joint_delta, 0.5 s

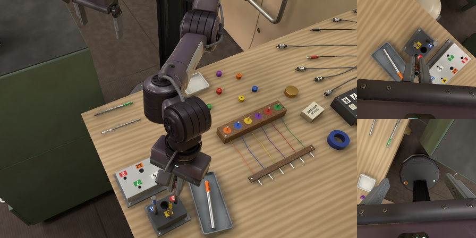R joints 146 0 -131 117 -31 35 -156, 376 7 214, 0 0 -100, 0 -100 0, 110. L joints 52 10 4 53 55 -97 -64, 669 396 133, 21 0 -98, 0 -100 0, 7. Torso joints 781. Camera 916 528 784, -52 -26 -81, -46 89 1

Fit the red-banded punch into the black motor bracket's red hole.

L489491513506498517498493
